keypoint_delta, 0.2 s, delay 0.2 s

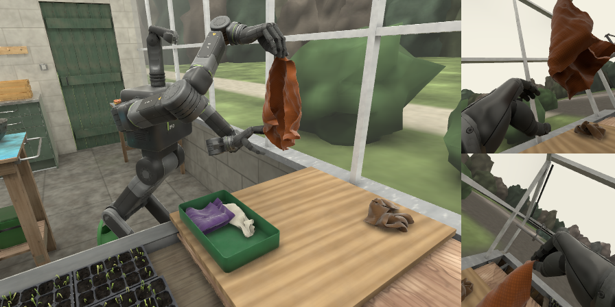R 157 22 886, 58 75 -33, 59 -66 -46, 0, tips 15 39 125, 22 51 126, 4 47 126, -12 47 122, -28 49 109. L 130 364 1044, 87 37 -32, -45 87 -22, 66, tips 15 -6 125, 21 -87 126, 4 -87 125, -13 -88 122, -28 -89 109. Base. Camera 1379, -1 36 93, 100 4 0

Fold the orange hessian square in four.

R498488508498500494496500493t501514496i499492497m500496498r500500500l500500500 L474509468542456528500450522t500500500i500500500m500500500r500500500l500500500
